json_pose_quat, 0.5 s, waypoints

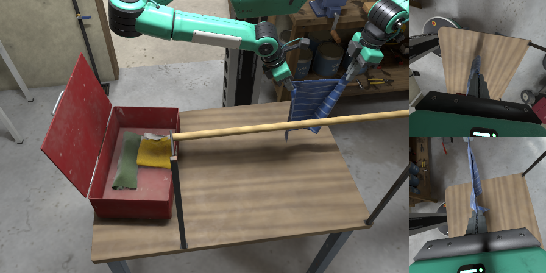R 481 -26 330, 2 49 -87, 100 -3 0, 2. L 495 159 356, 0 -19 -98, 100 -6 1, 2. Base. Camera 1270 -420 1091, -63 10 -77, 16 99 0
{"right": {"position": [0.481, -0.026, 0.330], "rotation": [0.176, -0.692, -0.676, -0.183], "gripper": 0.002}, "left": {"position": [0.495, 0.159, 0.356], "rotation": [0.070, 0.726, 0.681, -0.065], "gripper": 0.002}, "base": [0.000, 0.000, 0.000]}

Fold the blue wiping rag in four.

{"right": {"position": [0.486, -0.034, 0.334], "rotation": [0.156, -0.695, -0.684, -0.159], "gripper": 0.003}, "left": {"position": [0.494, 0.163, 0.334], "rotation": [0.070, 0.676, 0.730, -0.073], "gripper": 0.003}, "base": [0.000, 0.000, 0.001]}
